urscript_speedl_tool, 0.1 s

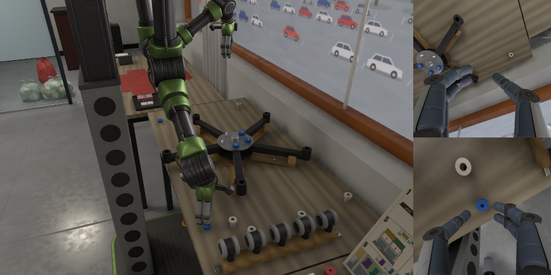R -20 681 699, 0 100 0, -22 0 -98, 40, tips 0 -29 146, 12 28 147, -12 28 147. L 88 379 1428, 0 100 0, 30 0 96, 36, tips 0 27 146, 12 -26 146, -12 -26 147. Base. Camera 740, -2 50 86, 100 3 0

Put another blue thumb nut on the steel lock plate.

speedl(in_tool([0.004, 0.004, 0.081, 0.00, 0.00, 0.00]), a=5) # right
rq_move(175) # right
set_thumb([0.000, 0.000, 0.000]) # right
set_index([0.000, 0.000, 0.000]) # right
set_middle([0.000, 0.000, 0.000]) # right
speedl(in_tool([0.000, 0.000, 0.000, 0.00, 0.00, 0.00]), a=5) # left
rq_move(182) # left
set_thumb([0.000, 0.000, 0.000]) # left
set_index([0.000, 0.000, 0.000]) # left
set_middle([0.000, 0.000, 0.000]) # left
set_base([0.000, 0.000, 0.00])
